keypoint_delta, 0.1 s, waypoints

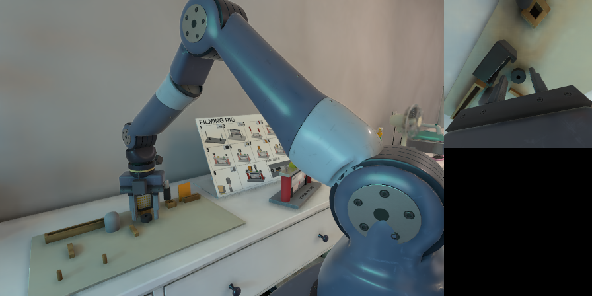R -216 321 629, -1 100 0, 100 1 6, 48. Base. Camera 1263, 0 21 98, 100 1 0

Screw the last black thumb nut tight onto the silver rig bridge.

R500505500500500500500500500 B500500500
